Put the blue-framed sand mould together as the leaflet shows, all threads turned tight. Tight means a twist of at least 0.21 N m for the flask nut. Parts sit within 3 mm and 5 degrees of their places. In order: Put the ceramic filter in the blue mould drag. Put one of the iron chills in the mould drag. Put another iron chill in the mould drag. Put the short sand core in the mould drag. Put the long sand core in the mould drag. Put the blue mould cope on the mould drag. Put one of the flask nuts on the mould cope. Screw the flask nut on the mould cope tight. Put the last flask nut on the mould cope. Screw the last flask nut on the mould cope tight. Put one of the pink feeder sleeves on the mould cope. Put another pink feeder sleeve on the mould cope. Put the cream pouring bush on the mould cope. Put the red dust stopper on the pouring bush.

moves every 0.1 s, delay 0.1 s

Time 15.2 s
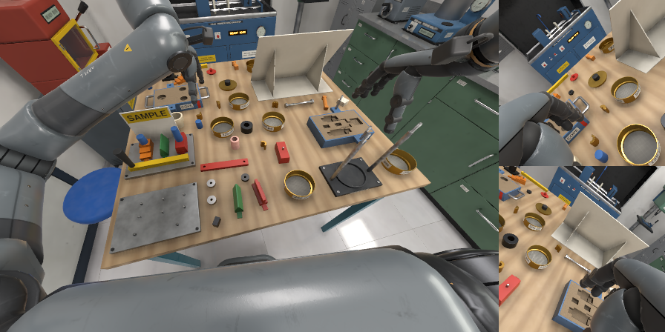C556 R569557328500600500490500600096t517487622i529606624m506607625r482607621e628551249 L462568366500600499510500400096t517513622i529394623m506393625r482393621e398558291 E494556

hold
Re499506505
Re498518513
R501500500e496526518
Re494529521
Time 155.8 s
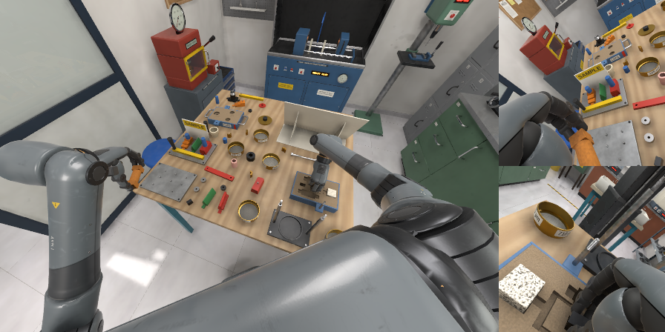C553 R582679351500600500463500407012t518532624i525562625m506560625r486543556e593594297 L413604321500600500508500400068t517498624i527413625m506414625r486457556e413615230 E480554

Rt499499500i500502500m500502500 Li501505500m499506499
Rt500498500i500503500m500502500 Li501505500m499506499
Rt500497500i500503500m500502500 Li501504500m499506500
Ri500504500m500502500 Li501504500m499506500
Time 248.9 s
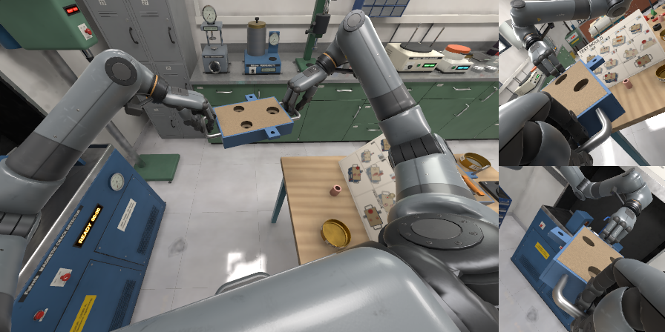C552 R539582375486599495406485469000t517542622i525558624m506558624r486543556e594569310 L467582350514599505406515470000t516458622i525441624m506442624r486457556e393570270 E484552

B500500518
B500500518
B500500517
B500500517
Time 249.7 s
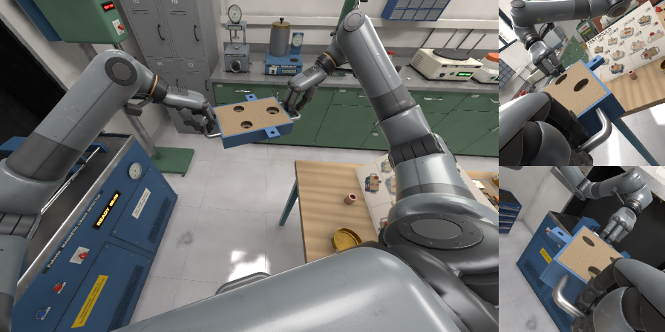C552 R539582375486599495406485469000t517542622i525558624m506558624r486543556e594569310 L467582350514599505406515469000t516458622i525441624m506442624r486457556e393570270 E484552

B500501516
B500501515
B500501514
B500501514
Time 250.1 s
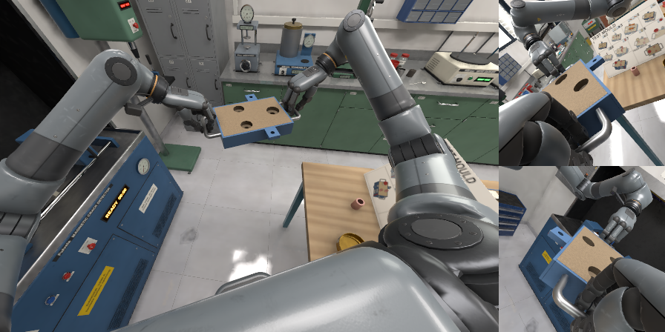C552 R539582375486599495406485469000t517542622i525558624m506558624r486543556e594569310 L467582350514599505406515469000t516458622i525441624m506442624r486457556e393570271 E484552

B500501513
B500501511
B500501510
B500501509
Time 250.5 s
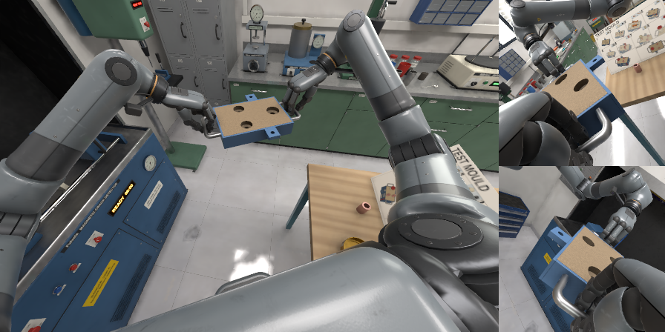C552 R539582375486599495406485469000t517542622i525558624m506558624r486543556e594569310 L467582350514599505406515469000t516458622i525441624m506442624r486457556e393570271 E484552

B499501508
B499501506
Rt505528485i498481491m500486493 B500501504
B500501503
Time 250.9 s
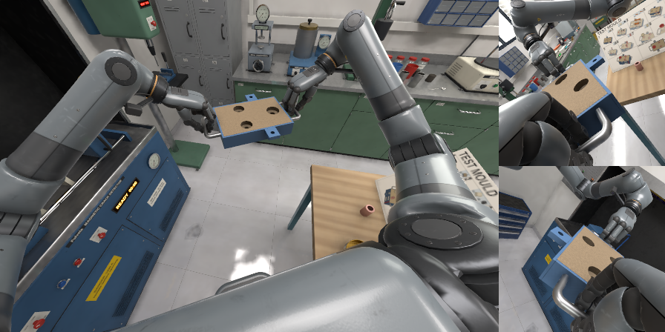C552 R539582375486599495406485469000t517542622i525558624m506558624r486543556e594569310 L467582350514599505406515469000t516458622i525441624m506442624r486457556e393570271 E484552

hold
hold
hold
B500500500
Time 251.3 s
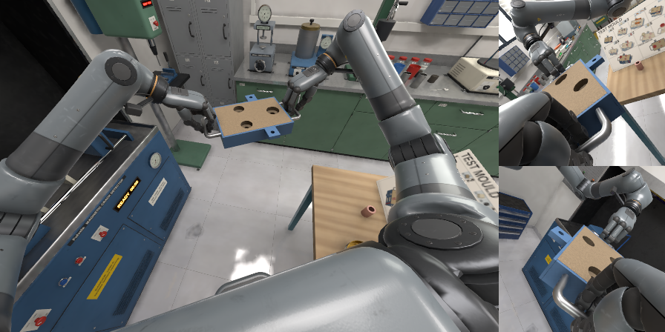C552 R539582375486599495406485469000t517542622i525558624m506558624r486543556e594569309 L467582350514599505406515469000t516458622i525441624m506442624r486457556e393570271 E484552

hold
R500493496
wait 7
R500493496
hold
hold
hold
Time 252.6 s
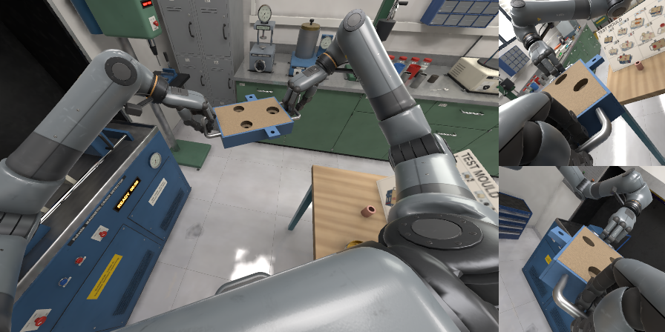C552 R539582375486599495406485469000t517542622i525558624m506558624r486543556e594569309 L467582350514599505406515469000t516458622i525441624m506442624r486457556e393570271 E484552

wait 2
B502500499
B508500496
B516500491
B523500484
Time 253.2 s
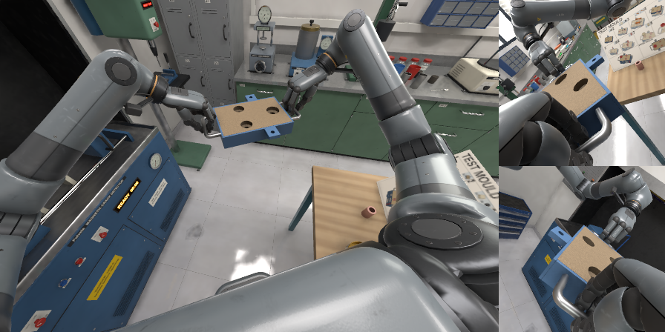C552 R539581375486599496406485469000t517542622i525558624m506558624r486543556e594569311 L467581350514599505406515470000t516458622i525441624m506442624r486457556e393570273 E484552

B530499477
R501496500 B537499473
R503495499 L502494499 B543498471
B549498469
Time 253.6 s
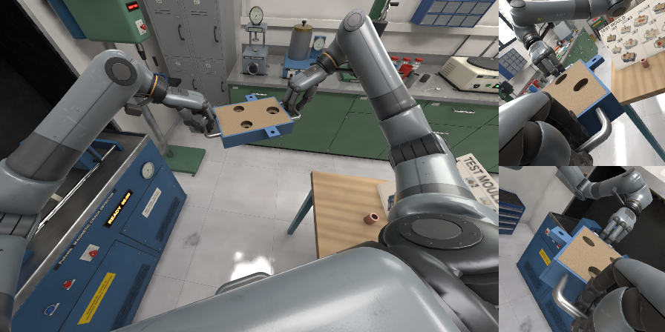C552 R539582375486599495406485469000t517542622i525558624m506558624r486543556e594569310 L467581350514599505406515469000t516458622i525441624m506442624r486457556e393570272 E484552

B553497466
B557497466
B560497465
B563497465
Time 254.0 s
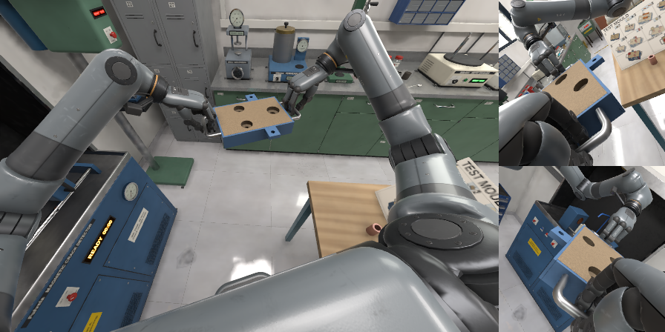C552 R539582375486599495406485469000t517542622i525558624m506558624r486543556e594569308 L467581350514599505406515469000t516458622i525441624m506442624r486457556e394570267 E484552

B565497464
B566497464
B566497465
B564497466
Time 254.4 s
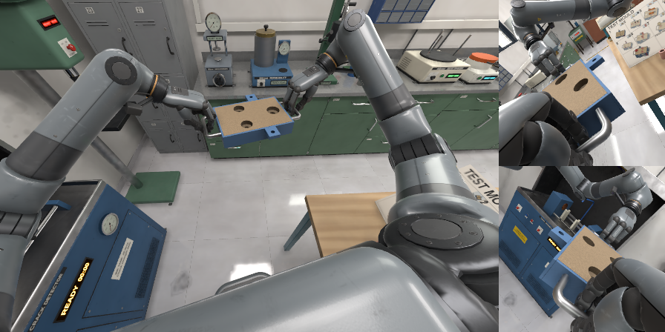C552 R539582375486599495406485469000t517542622i525558624m506558624r486543556e594569307 L467581350514599505406515469000t516458622i525441624m506442624r486457556e394569266 E484552

L501494495 B563497468
B560497469
B557498471
L500493495 B553498473
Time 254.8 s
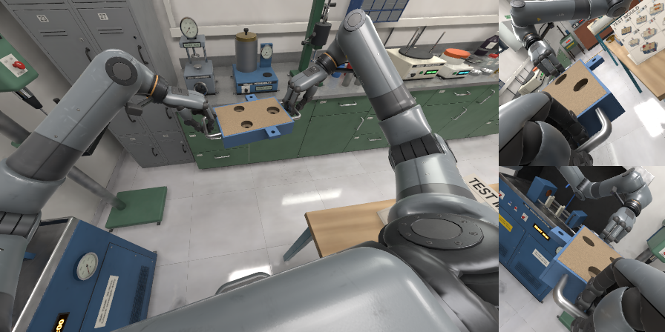C552 R539582375486599495406485469000t517542622i525558624m506558624r486543556e594569309 L467582350514599504406515469000t516458622i525441624m506442624r486457556e393570271 E484552

B547498476
B542498478
B536499482
L500492493 B529499486
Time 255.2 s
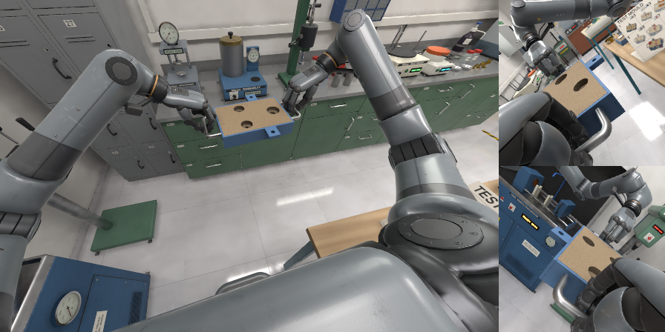C552 R539582374486599495406485469000t517542622i525558624m506558624r486543556e594569309 L467582350514599504406515469000t516458622i525441624m506442624r486457556e393569271 E484552

B522499489
R499492493 B515499493
Lt506471485m500516491 B507499497
B505499499
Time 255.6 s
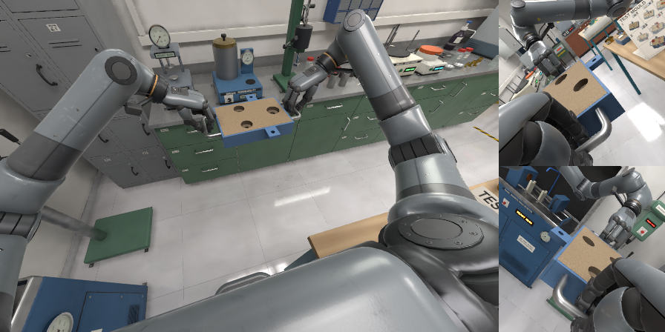C552 R539582374486599495406485469000t517542622i525558624m506558624r486543556e594569308 L467582350514599504406515469000t516458622i525441624m506442624r486457556e393569270 E484552

Rt504528486m500486492 B512499498
B523499498
B534499501
B544500505
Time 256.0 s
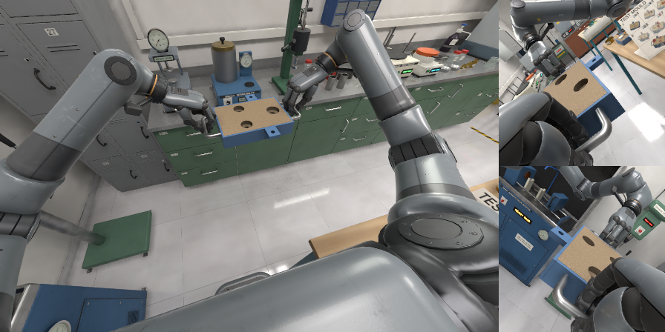C552 R539581375486599496406485469000t516542622i525558624m506558624r486543556e594569312 L467580350514599505406515470000t517458622i525441624m506442624r486457556e392570274 E484552

B552500506
B556500506
B558500506
R501492494 B557501506
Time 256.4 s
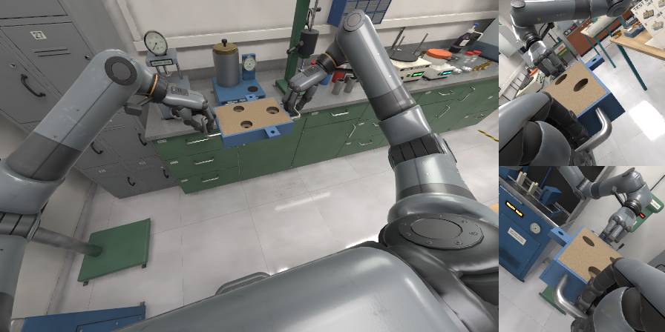C552 R539582374486599495406485469000t516542622i525558624m506558624r486543556e595569305 L467582350514599504406515469000t517458622i525441624m506442624r486457556e394569268 E484552

B554501505
B548501504
L500494495 B541501502
B532501502
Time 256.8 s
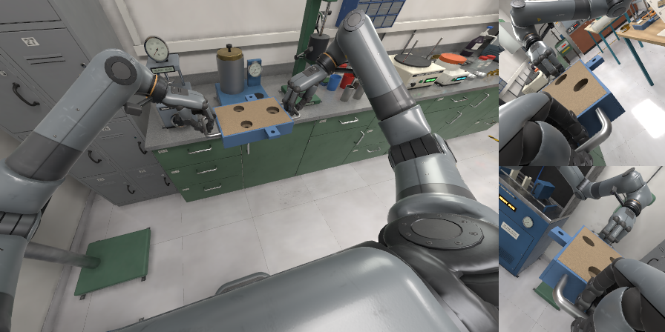C552 R539582374486599495406485469000t516542622i525558624m506558624r486543556e595569306 L467582350514599504406515469000t517458622i525441624m506442624r486457556e394569268 E484552

B521501501
B509501500
B503501496
B503501489
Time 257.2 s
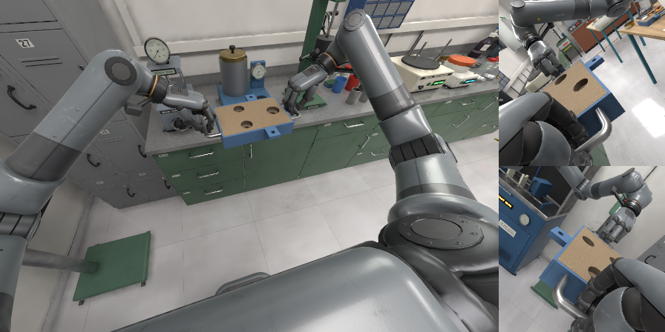C552 R539582373486599494406485469000t516542622i525558624m506558624r486543556e596569306 L467582349515599504406515469000t517458622i525441624m506442624r486457556e394569268 E484552

B507501481
B511500474
R501497503 L500497504 B516500468
B519500463
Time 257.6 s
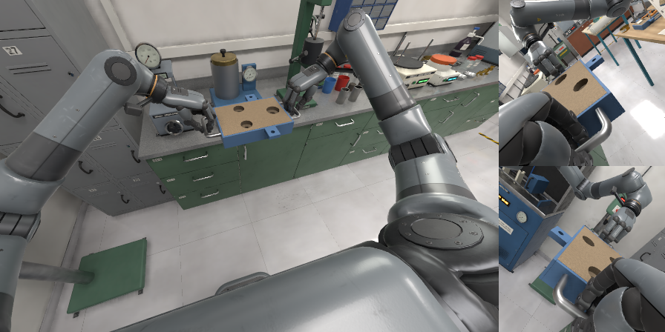C552 R539581375486599496406485469000t516542622i525558624m506558624r486543556e594569311 L467581350514599505406515470000t517458622i525441624m506442624r486457556e393570273 E484552

R501496501 L500496501 B522500458
B524500451
B527499445
R503492493 B530499439
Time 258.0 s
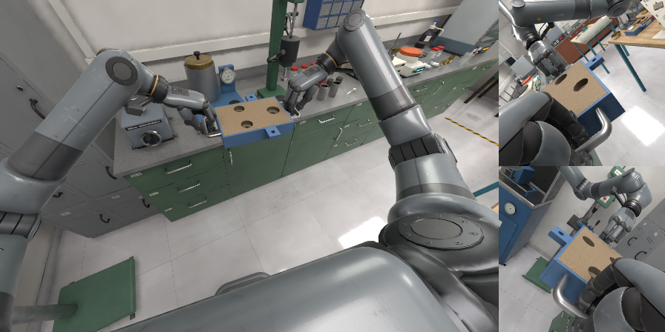C552 R539581375486599495406485469000t516542622i525558624m506558624r486543556e595569310 L467581350514599505406515470000t517458622i525441624m506442624r486457556e394570272 E484552

Rt506528486i498481491 B532499435
L500496500 B534498431
B537498425
B539497422
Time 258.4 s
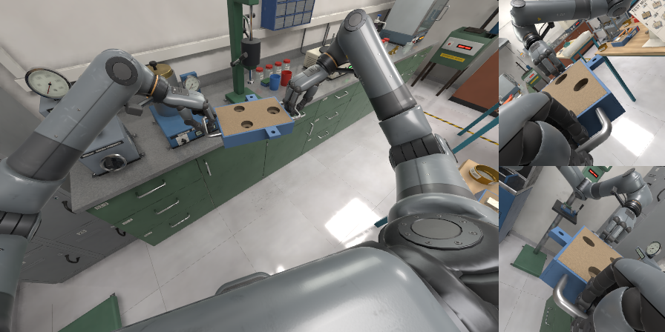C552 R539582374486599495406485469000t517542622i525558624m506558624r486543556e593569310 L467582350515599505406515470000t517458622i525441624m506441624r486457556e393570266 E484552

R503493495 B540497420
L502493495 B541497417
B542496416
B543496414
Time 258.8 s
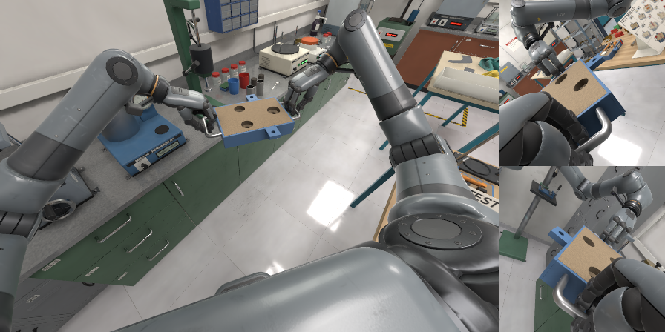C552 R539582374486599495406485469000t517542622i525558624m506558624r486543556e595569309 L467581350514599505406515470000t517458622i525441624m506442624r486457556e394570272 E484552

B543496415
B543496417
L501493495 B544496416
B543496417
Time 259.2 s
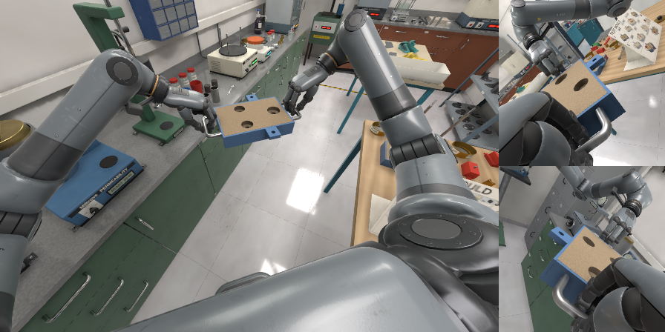C552 R540582374486599495406485469000t517542622i525558624m506558624r486543556e595569309 L467582350514599504406515470000t517458622i525441624m506442624r486457556e394570271 E484552

B542496419
B541496421
B540496424
B539497428
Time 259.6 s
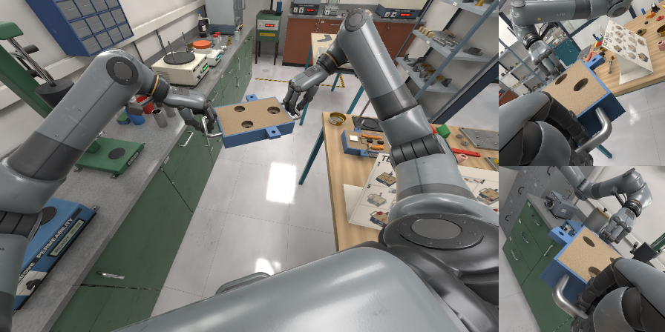C552 R540582374486599495406485469000t517542622i525558624m506558624r486543556e593569309 L467581350514599504406515470000t517458622i525441624m506442624r486457556e393569266 E484552

B536497432
B534497435
B532497438
R501493495 B530497444
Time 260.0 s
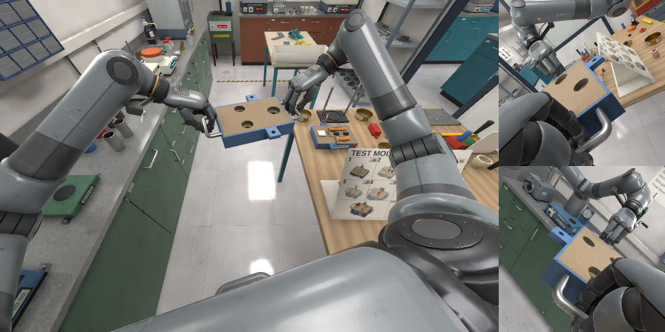C552 R540582374486599495406485469000t517542622i525558624m506557624r486543556e595569309 L467581350514599504406515470000t517458622i525441624m506442624r486457556e394569271 E484552

L500493495 B527498450
B524498456
B521498462
R498492494 L498493494 B518498467
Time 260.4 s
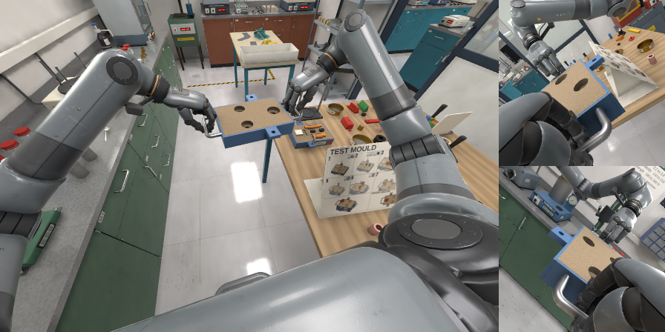C552 R539582374486599495406485469000t517542622i525558624m506557624r486543556e594569309 L467581350514599504406515470000t517458622i525441624m506442624r486457556e393569271 E484552

L498493494 B514499473
B511499479
B508499485
R499493496t504527487 L498494494 B504499491
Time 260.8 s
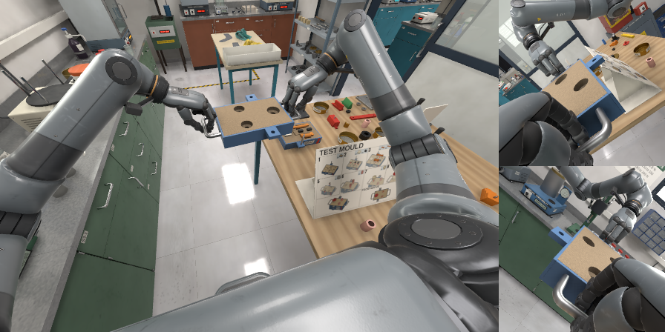C552 R539582374486599495406485469000t517542622i524558624m506557624r486543556e594569309 L467581350514599504406515470000t517458622i525441624m506442624r486457556e393569271 E484552

R499493496 L498494495
hold
hold
hold
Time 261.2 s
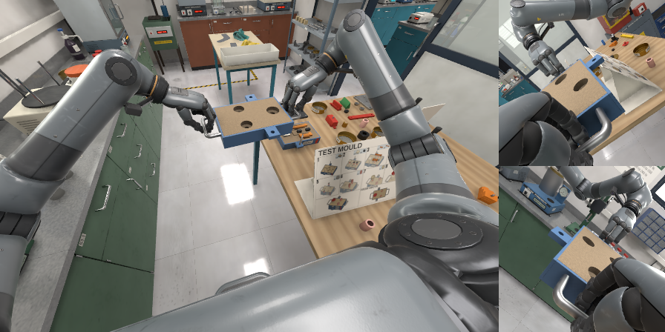C552 R539582375486599495406485469000t516542622i524558624m506557624r486543556e594569310 L467581350514599505406515470000t517458622i525441624m506442624r486457556e394570272 E484552

hold
hold
Lt505472485m500517490
hold
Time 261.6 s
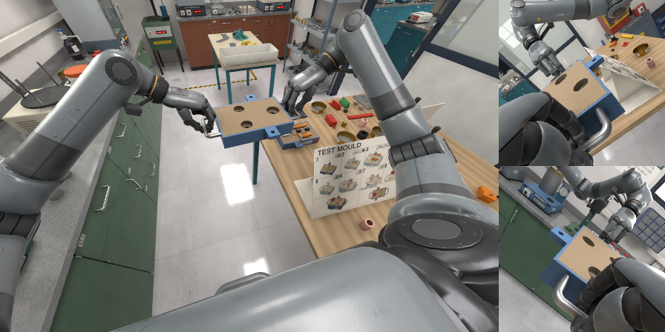C552 R539582374486599495406485469000t516542622i524558624m506557624r486543556e594569309 L467582350514599504406515470000t517458622i525441624m506442624r486457556e393570271 E484552

hold
B501500500
B503500500
B506500501
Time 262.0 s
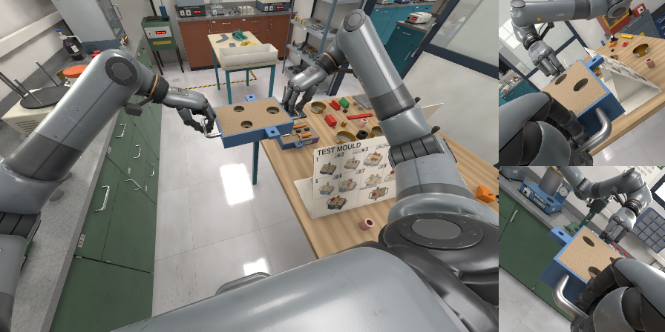C552 R539582375486599495406485469000t516542622i525558624m506557624r486543556e594569310 L467581350514599505406515470000t516458622i525441624m506442624r486457556e393570271 E484552

B510500501
R500494498 B515500503
B519500504
B522500506
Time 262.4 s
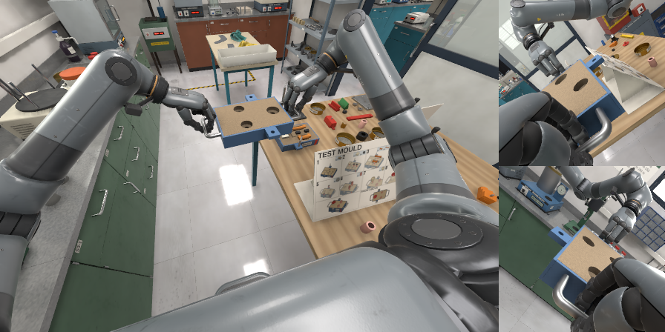C552 R539582375486599495406485469000t516542622i524558624m506557624r486543556e594569310 L467581350514599505406515470000t516458622i525441624m506442624r486457556e393570272 E484552

B526500506
B529501507
B533501508
B536501507
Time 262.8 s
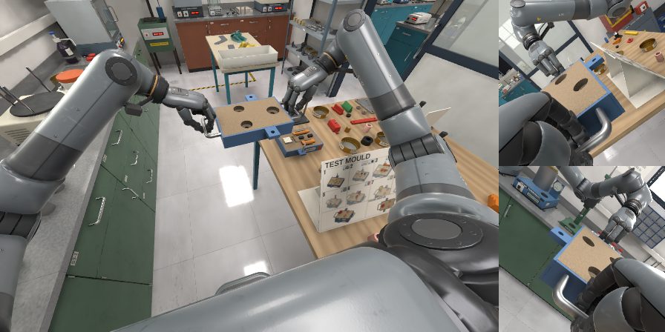C552 R539582375486599495406485469000t516542622i525558624m506557624r486543556e594569310 L467581350514599505406515470000t516458622i525441624m506442624r486457556e393570272 E484552

B540501505
B543501505
B546501505
B548502504
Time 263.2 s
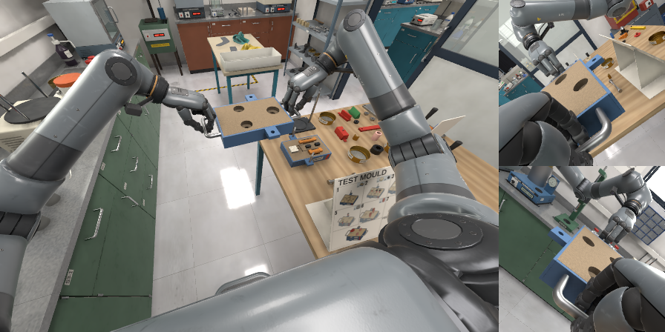C552 R539582375486599495406485469000t516542622i525558624m506557624r486543556e594569309 L467581350514599505406515470000t516458622i525441624m506442624r486457556e393570271 E484552

B551502504
B554502502
B557501499
B559501498
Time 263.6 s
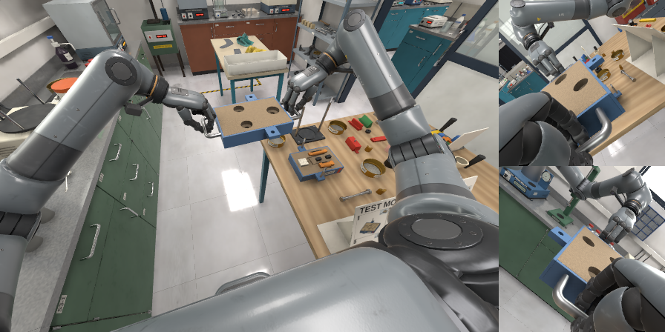C552 R539582375486599495406485469000t516542622i525558624m506557624r486543556e594569310 L467581350514599505406515470000t516458622i525441624m506442624r486457556e393570272 E484552

B561501498
B562501499
B564501498
B565501498
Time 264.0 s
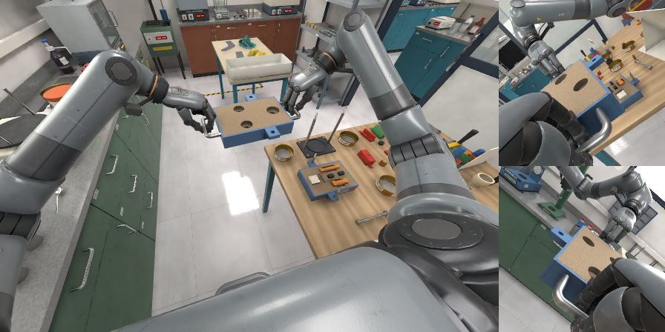C552 R539582375486599495406485469000t516542622i525558624m506557624r486543556e595569306 L467581350514599505406515470000t516458622i525441624m506442624r486457556e394570268 E484552

B567501498
B568501498
B569501498
B569501498
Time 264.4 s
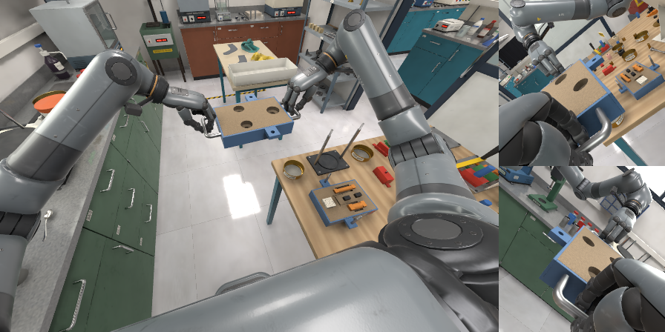C552 R539582375486599495406485469000t516542622i524558624m506557624r486543556e594569309 L467581350514599505406515470000t516458622i525441624m506442624r486457556e393570271 E484552

B570500498
B569500498
B569500499
B569500500
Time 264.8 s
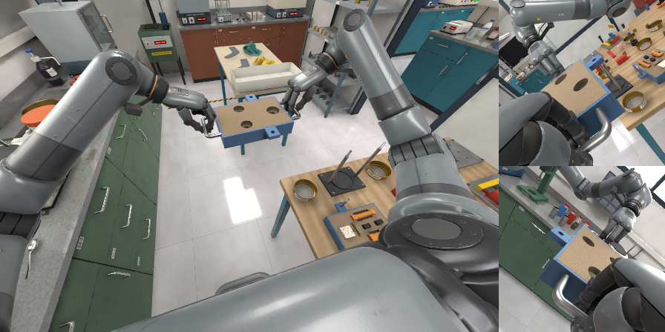C552 R539582375486599495406485469000t516542622i524558624m506557624r486543556e594569309 L467581350514599505406515470000t516458622i525441624m506442624r486457556e393570271 E484552

Rt505527487m500485491 B569500500
B568500500
B567500500
B566500500
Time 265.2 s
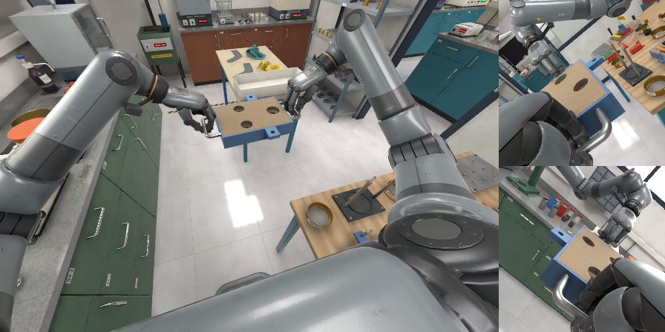C552 R539582375486599495406485469000t516542622i524558624m506557624r486543556e594569309 L467582350514599505406515470000t516458622i525441624m506442624r486457556e393570271 E484552

B564500500
L500493495 B563500500
B561500500
B558500500
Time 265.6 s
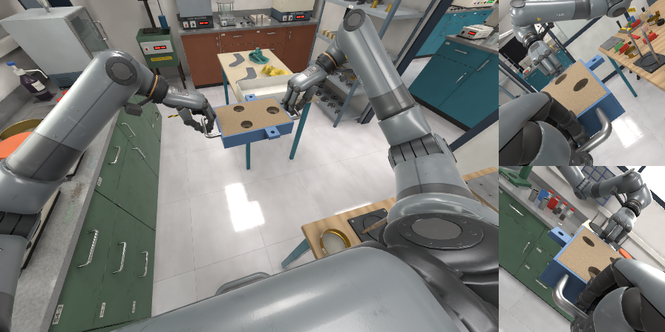C552 R539582375486599495406485469000t516542623i524558624m506557624r486543556e594569309 L467581350514599505406515470000t516458622i525441624m506442624r486457556e393570271 E484552

B556500500
B554500500
B552500500
B549500500
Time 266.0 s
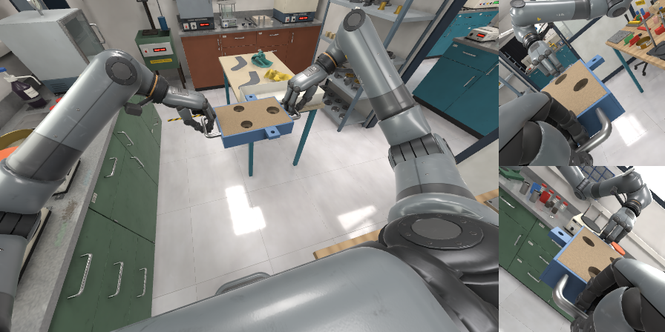C552 R539582375486599495406485469000t516542623i524558624m506557624r486543556e595569306 L467581350514599504406515470000t516458622i525441624m506442624r486457556e394570268 E484552

B546500500
B543500500
B540500500
B537500500
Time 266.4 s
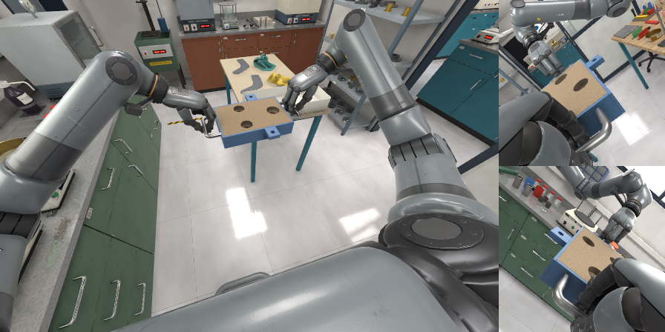C552 R539582374486599495406485469000t516542623i524558624m506557624r486543556e594569309 L467582350514599504406515470000t516458622i525441624m506442624r486457556e393570271 E484552

B533500500
B530500500
B526500500
B522500500
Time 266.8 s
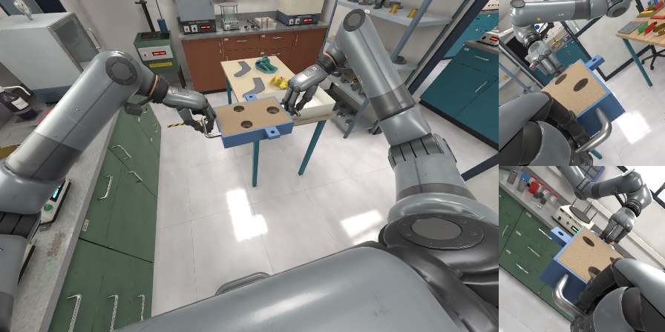C552 R539582375486599495406485469000t516542623i524558624m506557624r486543556e595569308 L467581350514599504406515470000t516458622i525441624m506442624r486457556e394570270 E484552

B518500501
B515500501
B511500501
B507500501
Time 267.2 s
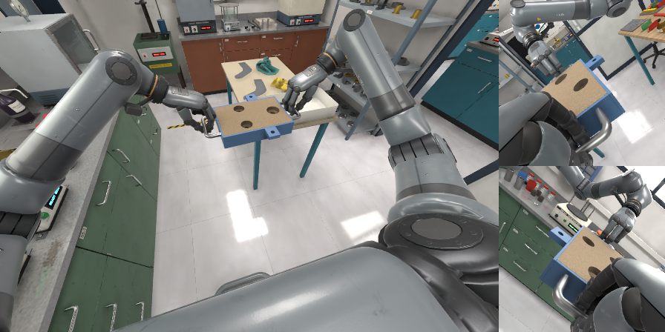C552 R539582375486599495406485469000t516542623i524558624m506557624r486543556e594569308 L467581350514599504406515470000t516458622i525441624m506442624r486457556e394570270 E484552

B504500501
B502500498
B504500493
B507500485
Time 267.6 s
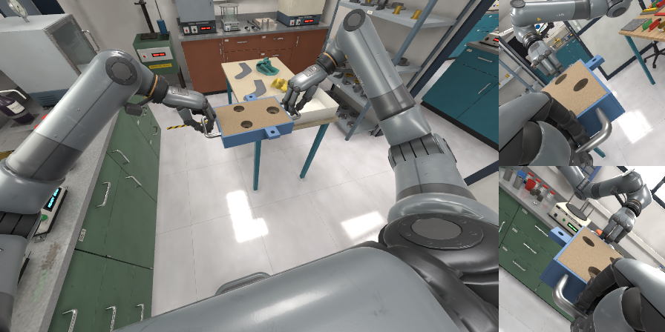C552 R539582375486599495406485469000t516542623i524558624m506557624r486543556e594569310 L467581350514599505406515470000t516458622i525441624m506442624r486457556e393570272 E484552

B511500477
R502495499 L501495499 B514500470
B518500463
B521499457
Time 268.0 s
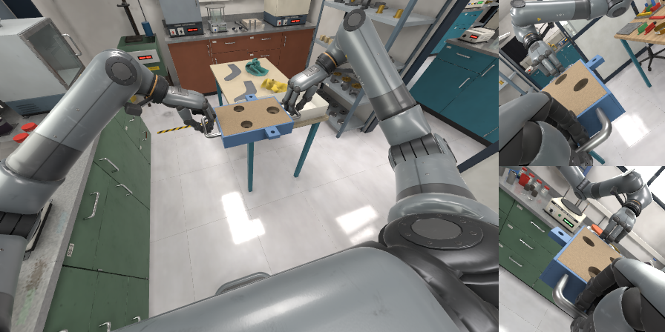C552 R539582375486599495406485469000t516542623i524558624m506557624r486543556e595569309 L467581350514599505406515470000t516458622i525441624m506442624r486457556e394570271 E484552

R502494496 L501494497 B524499451
B527499446
B529499441
B531498434
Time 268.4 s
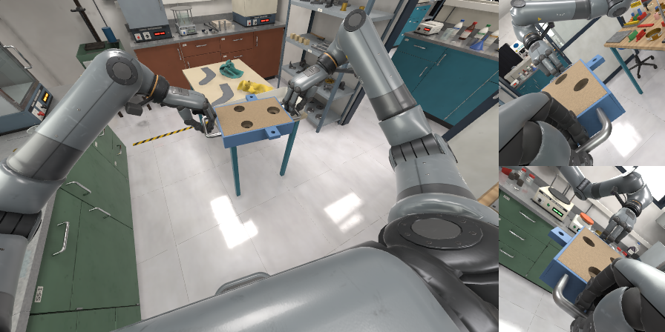C552 R539582374486599495406485469000t516542623i524558624m506557624r486543556e595569309 L467581350514599505406515470000t516458622i525441624m506442624r486457556e394570272 E484552

R502494497 L501494497 B534498429
B536497426
B538497424
L501494496 B539497420
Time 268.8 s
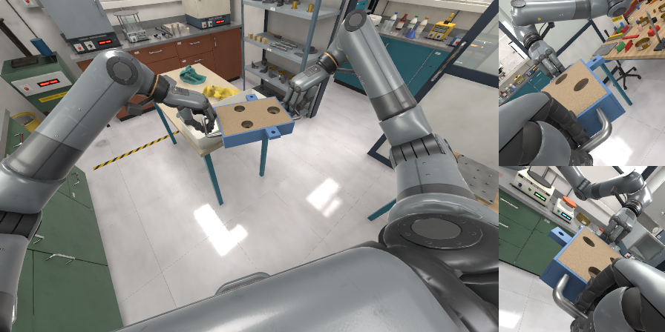C552 R540582374486599495406485469000t516542623i524558624m506557624r486543556e595569309 L467581350514599505406515470000t516458622i525441624m506442624r486457556e394570272 E484552

B541497419
B542496417
B542496415
B542496415
